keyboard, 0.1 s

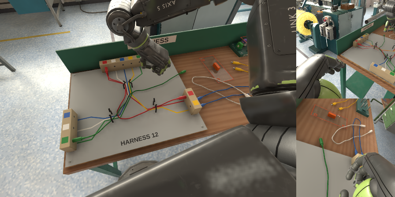R 22 363 368, -10 99 10, 99 10 -6, 10, tips 17 29 106, 17 65 108, 6 44 74, -10 40 66, -21 39 60. L -563 229 96, 60 79 -12, -29 8 -95, 96, tips 15 12 123, 21 -106 124, 4 -106 125, -13 -107 122, -28 -104 102. Base. Head -23 57. Camera 486, 0 84 55, 100 0 0

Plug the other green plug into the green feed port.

R> d6 r1 w6 e2
